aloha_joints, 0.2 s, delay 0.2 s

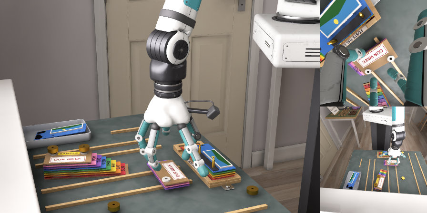R joints -43 42 113 0 25 21, 404 322 815, -1 -1 -100, 93 37 -1, 66, tips 0 -41 146, 111 -36 131, 24 33 147, -24 33 147, -111 -36 131. Torso joints 711. Base. Camera 386 1228 1264, 4 -94 -34, -100 -4 0
[-0.752, 0.726, 1.976, 0.001, 0.445, 0.370, 0.42, 0.000, -0.041, 0.146, 0.111, -0.036, 0.131, 0.024, 0.033, 0.147, -0.024, 0.033, 0.147, -0.111, -0.036, 0.131, 0.711, 0.000, 0.000, 0.000]

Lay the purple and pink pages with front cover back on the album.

[-0.751, 0.737, 1.966, 0.000, 0.442, 0.370, 0.42, 0.000, -0.041, 0.147, 0.113, -0.037, 0.129, 0.024, 0.033, 0.147, -0.023, 0.032, 0.147, -0.114, -0.037, 0.128, 0.711, 0.000, 0.000, 0.000]
